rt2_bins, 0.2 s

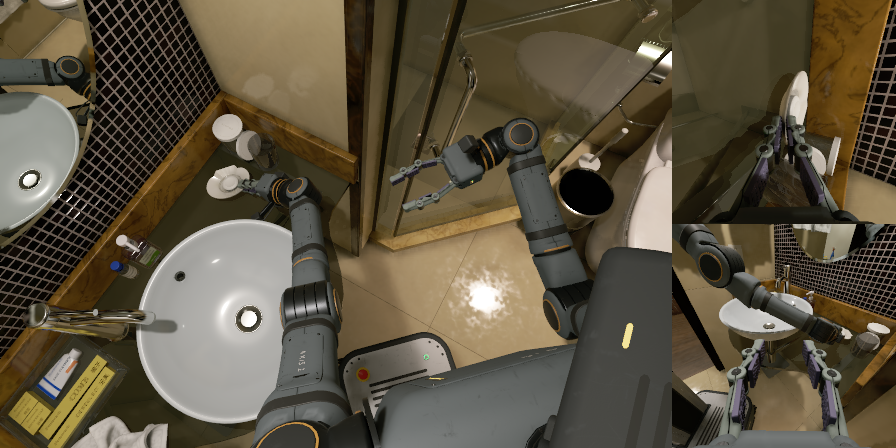R 460 -45 254, -11 96 -25, 99 11 0, 51. L 679 298 34, 55 64 -54, 37 39 84, 5. Camera 164 139 966, 35 -5 -94, -25 -97 -5

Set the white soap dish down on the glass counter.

0 128 128 128 128 128 128 133 128 128 125 128 128 128 255
